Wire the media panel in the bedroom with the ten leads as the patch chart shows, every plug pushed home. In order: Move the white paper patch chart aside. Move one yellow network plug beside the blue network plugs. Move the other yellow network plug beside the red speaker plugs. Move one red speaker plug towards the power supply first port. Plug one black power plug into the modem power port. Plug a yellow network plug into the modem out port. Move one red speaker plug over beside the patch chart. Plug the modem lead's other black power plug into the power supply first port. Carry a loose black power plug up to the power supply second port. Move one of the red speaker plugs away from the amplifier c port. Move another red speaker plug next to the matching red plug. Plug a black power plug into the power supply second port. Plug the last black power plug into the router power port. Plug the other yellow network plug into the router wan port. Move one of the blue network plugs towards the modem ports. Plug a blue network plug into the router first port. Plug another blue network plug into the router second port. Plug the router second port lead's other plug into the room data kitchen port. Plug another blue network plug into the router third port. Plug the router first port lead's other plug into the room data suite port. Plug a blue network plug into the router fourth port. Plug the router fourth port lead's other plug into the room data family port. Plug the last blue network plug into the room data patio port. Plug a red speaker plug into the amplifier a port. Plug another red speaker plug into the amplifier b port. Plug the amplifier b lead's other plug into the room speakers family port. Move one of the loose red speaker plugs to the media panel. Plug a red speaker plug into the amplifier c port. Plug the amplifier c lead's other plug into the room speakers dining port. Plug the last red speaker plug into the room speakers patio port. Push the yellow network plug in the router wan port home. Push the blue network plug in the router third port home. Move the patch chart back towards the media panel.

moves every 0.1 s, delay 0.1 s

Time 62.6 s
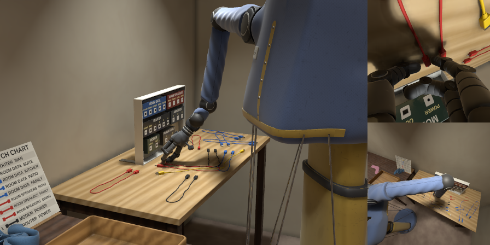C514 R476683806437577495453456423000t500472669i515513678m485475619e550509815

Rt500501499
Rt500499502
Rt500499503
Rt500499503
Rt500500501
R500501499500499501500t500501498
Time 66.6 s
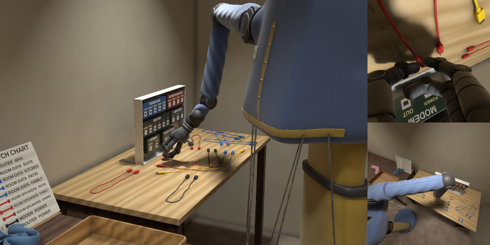C514 R477676807437577497450456425000t500470668i515497669m485475619e551504815

R530488527499521500500e506488499
R534495533500525501500e506494500
R534498533500525501500e506496501
R534498534500525500500e503496500
R534499534501526500500
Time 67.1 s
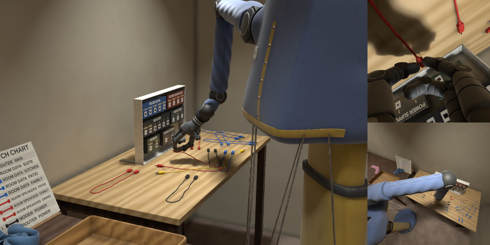C514 R492671823440577520426455450000t500470668i515497669m485475619e554496814

R535500534501526500500
R534500534501526500500
R534503534500526499500t500513495i500485489
R531507532500524499500i500490494
R523514524501518499500t500511495i500492495
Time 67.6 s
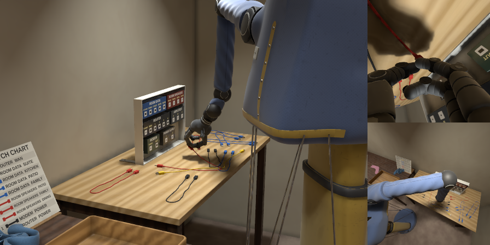C514 R512672844457578546411455492000t500474668i515484659m485475619e555494814

R514521513501511499500
R506522504
R502513501501502499500
hold
hold
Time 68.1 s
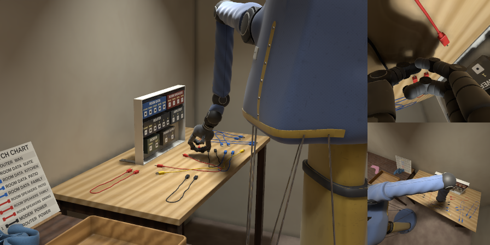C514 R515679848463577551410456501000t500474668i515483659m485475619e553501815

Ri500501499
Ri500522514
Ri500522514
Ri500519512
Ri500513508
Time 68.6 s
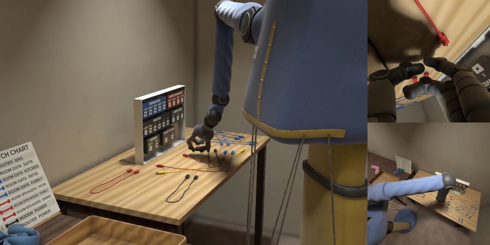C514 R515679848463577551410456501000t500481664i515503672m485475619e553501815

Ri500509506
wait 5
R500500499
hold
hold
hold
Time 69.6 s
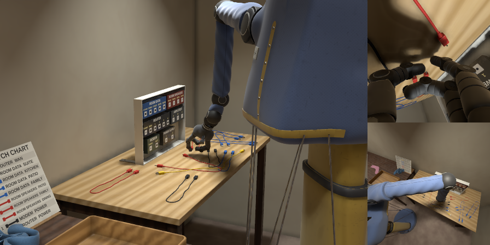C514 R515679848463577551410456501000t500482664i515512678m485475619e553501815

R501488499
R503475500
R515470507500497500500
R530474514500495500500
R543484521500493501500
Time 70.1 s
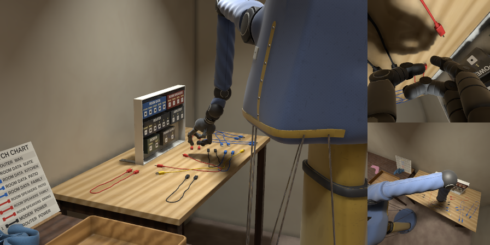C514 R519670850462578550410457499000t500482664i515512678m485475619e555493814

R549494524500492501500
R551501525500491501500
R548505524500491500500
R532515515
R514525505501498501500
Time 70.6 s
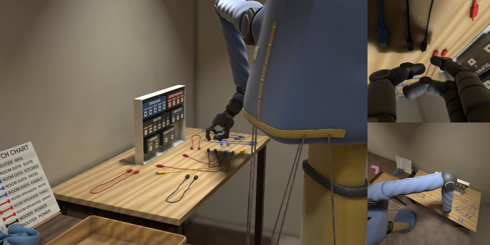C514 R542668862455578544411457486000t500482664i515512678m485475619e554494814

R503525499
R501518499501500500500
R501509499
hold
hold
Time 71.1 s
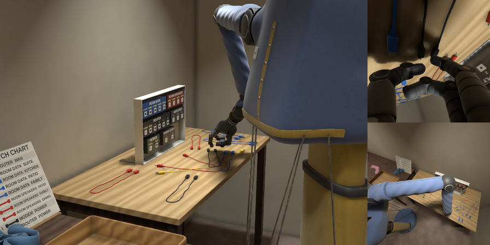C514 R544677863454577544411456485000t500482664i515512678m485475619e553506815

hold
Rt500490506
hold
R500500499
hold
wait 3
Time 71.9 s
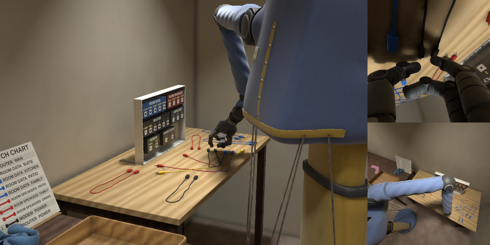C514 R544677863454577544411456485000t500472670i515512678m485475619e553506815

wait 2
R500503497500499500500
R500507494
R500509494500499500500
R500509496
R501506499
R502503499
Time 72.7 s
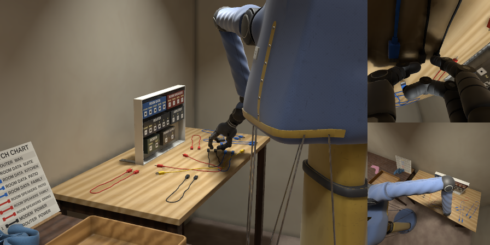C514 R544681861454577544411456484000t500472670i515512678m485475619e553509815

R502502499
R501503499
R500503499
R500502499t500502497
Rt500501496
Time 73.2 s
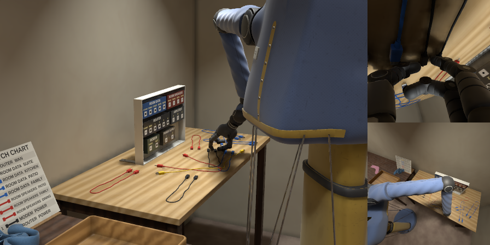C514 R544682862454577544411456484000t500472670i515512678m485475619e553511815

Rt500499496
Rt500499496
Rt500501495
Rt500504495
R501501499t500504499
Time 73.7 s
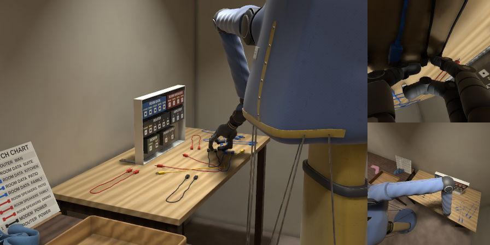C514 R544682862454577544411456484000t500474663i515512678m485475619e553511816

R501502499499500500500t500500505
Rt500498507
Rt500496507
Rt500496505
Rt500498503
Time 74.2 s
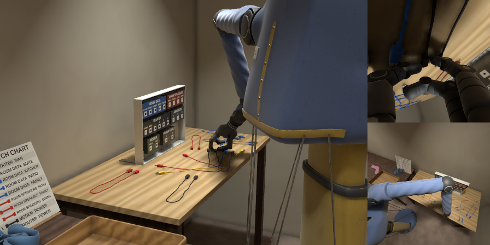C514 R544683861454578543411456484000t500474668i515512678m485475619e553511816

Rt500498500i500498500
Rt500499497i500482490
Rt500497496i500480489
Rt500496496i500483489
R501500499t500499496i500480486
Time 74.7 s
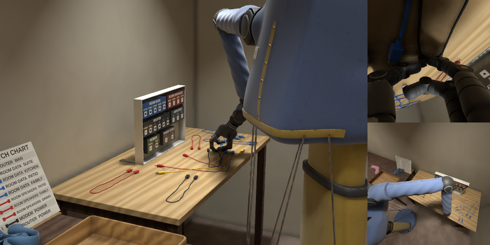C514 R544683862454578543411456484000t500472667i515502672m485475619e553511816

Rt500505495i500478484
Rt500513495i500479484
Ri500480483
Ri500480483
Ri500479483
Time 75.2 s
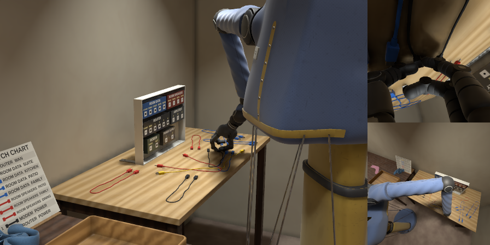C514 R545683862454578543411456484000t500467664i515495667m485475619e553511816

hold
hold
R500492499
R500482499
R499472496500499500500
R497467491500498500500
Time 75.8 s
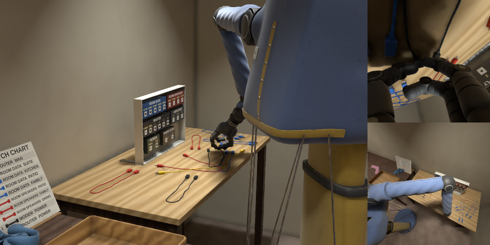C514 R544676861454578543411456484000t500467664i515495667m485475619e553505815

R494463482500496501500
R491462473500494501500
R489463467500492500500e505465495
R488464465500492500500
R487465464500492501500
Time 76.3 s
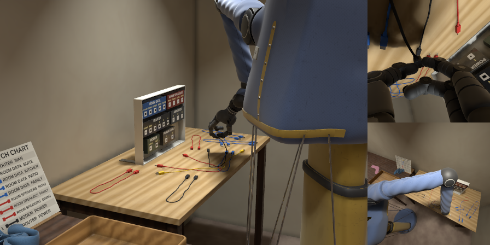C514 R540657847450578539413457475000t500468664i515495667m485475619e555485813

R486467462499492501500
R485469461499492501500
R485470460499492501500
R485473459499491500500
R484475458500491500500
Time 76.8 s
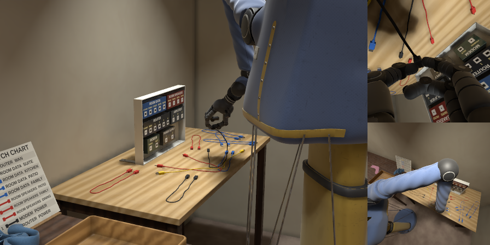C514 R533642829446578532417456465000t500468664i515495667m485475619e555471809

R483477456500492501500
R482480455499492501500
R480484455499491501500
R477489458499490500500
R472503465499489500500
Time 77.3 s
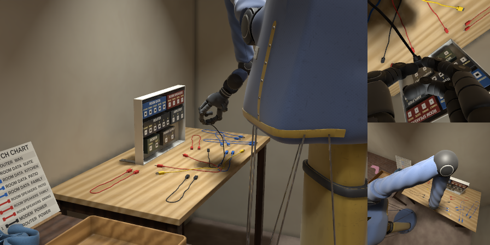C514 R522631804441578523424457451000t500468664i515495667m485475619e555459804

R467518475499489501500
R467532489499489501500
R470539502500491500500
R473542509500492500500
R475542511500492500500
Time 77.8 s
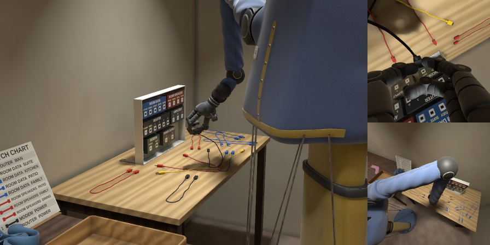C514 R506644799438577513433456440000t500468664i515495667m485475619e554470808

R478542516500492500500
R481541520500493500500
R485541524500494500500
R489541525501494500500
R493537519501496500500
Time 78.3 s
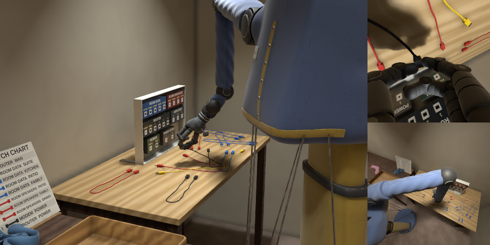C514 R495669811436577503443456431000t500468664i515495667m485475619e551494814

R497531510500498500500
R500523503
R501517500
R501512498
R501508499
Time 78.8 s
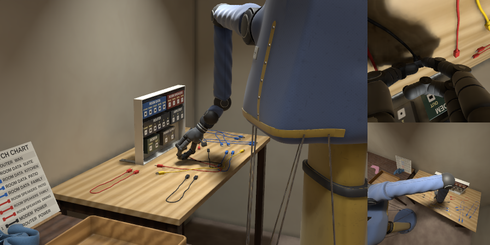C514 R494680814436577501444455430000t500468664i515495667m485475619e550505815

R501504499
R501502499
hold
hold
Rt500501500i500509507
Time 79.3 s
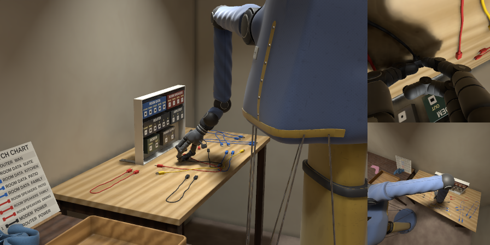C514 R494682814436577502444456430000t500468664i515495667m485475619e550507815

Rt500501500i500519510
Rt500501500i500525511
Rt500499500i500524509
Ri500507504
Ri500496500
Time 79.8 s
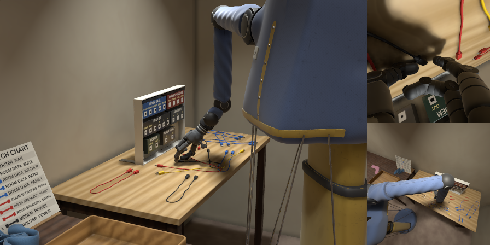C514 R494682814436577502444456430008t500468664i515521680m485475619e550507815

Ri500491498
hold
hold
R501485499
R501470499501498500500
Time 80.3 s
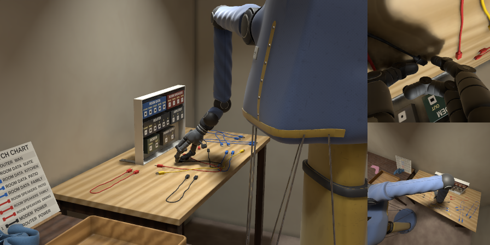C514 R494682814437577502444456430004t500467664i515513679m485475619e550507815

R502463501501491500500
R503468501500483500500
R504479504500476500500
R505493505500473500500
R504513503500479500500
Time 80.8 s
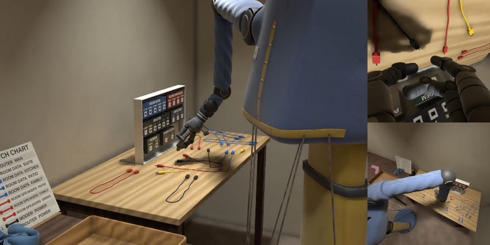C514 R495667814438578486464457417004t500467664i515513679m485475619e550492813

R503527502500488500500
R502528499
R502519499500499500500
R502510499
hold
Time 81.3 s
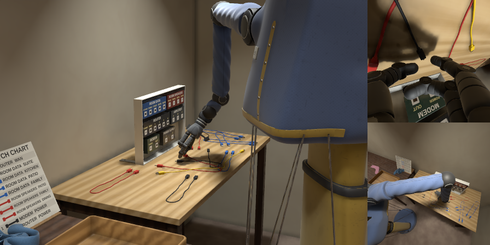C514 R496677815441577476478457413004t500467664i515513679m485475619e549502814

hold
hold
Rt500505505
hold
hold
Rt500501502
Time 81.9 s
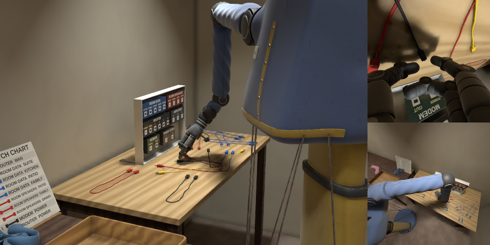C514 R496678815441578477477457413000t500471669i515513679m485475619e549503815

hold
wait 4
R501504499500499500500
R501508499500498500500
R501511499500498500500
R501510499
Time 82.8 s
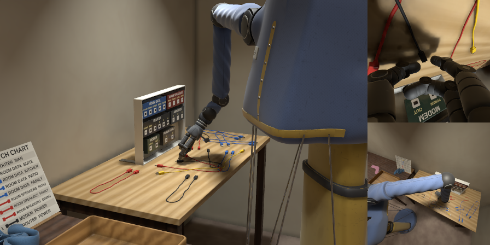C514 R496679815442578476478457412000t500471670i515513679m485475619e549505815

R501508499500499501500
R501505499
R502502499500500500500
Rt500502497
Rt500501496
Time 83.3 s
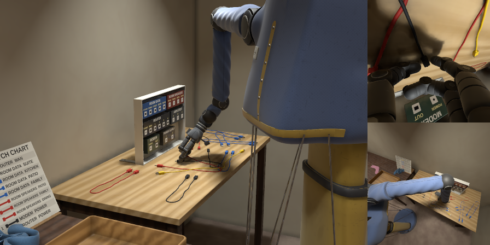C514 R496682815442577475480457412000t500472670i515513679m485475619e549508815

Rt500500496
Rt500499500
R500501499t500499503
hold
Rt500499502
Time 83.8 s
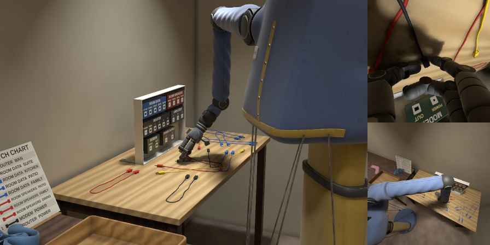C514 R496683815442577475480456412000t500472667i515513679m485475619e549509815

Rt500500501
Rt500501498
Rt500502495
hold
R500501500t500499501
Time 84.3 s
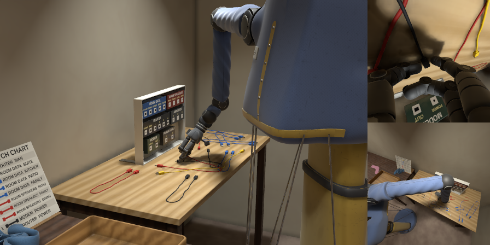C514 R496683815442577475480456412000t500475665i515513679m485475619e549509815

R501501500499500500500t500498504
R501501499t500497504
Rt500498503
Rt500498501
Rt500499500
Rt500500498
Rt500500496
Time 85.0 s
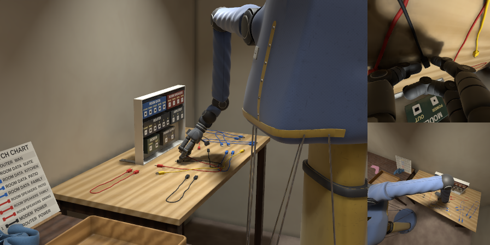C514 R496683815442577474480456413000t500474667i515513679m485475619e549509815

R501500499t500500495
Rt500501496
Rt500500501
Rt500499505
Rt500498506
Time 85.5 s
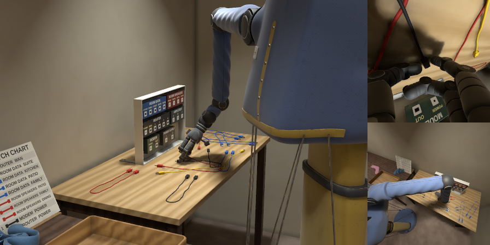C514 R496683815442577474480456413000t500475663i515513679m485475619e549509815

Rt500498505i500489494
Rt500498503i500480489
hold
Rt500498499i500482488
Rt500500497i500478485
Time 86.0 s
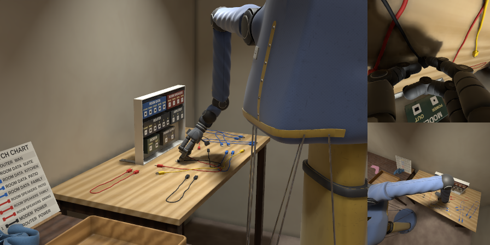C514 R496683815442577474480456413000t500473668i515502673m485475619e549509815

Rt500501496i500478485
Rt500504495i500478484
Rt500510494i500479484
Rt500515494i500479484
Rt500519494i500479484
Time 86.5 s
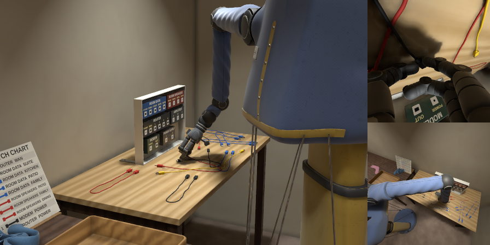C514 R496683815442577474480456413000t500470665i515497669m485475619e549509815

hold
hold
hold
R501488499
R500474499
R500458498501501501500
